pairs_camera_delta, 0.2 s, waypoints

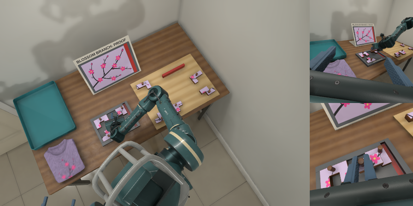R -245 69 1324, -24 -49 84, 95 -30 10, 12. L -422 435 974, 9 -91 41, 99 13 7, 110. Base. Camera 1349, 0 -34 -94

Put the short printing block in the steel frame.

R: position x=+0 y=+6 z=+14 rotation rx=+0.1 ry=+0.1 rz=+0.2 grip=-12 | L: position x=+0 y=+0 z=+0 | base forward=+0 left=+0 turn_left=+0.0
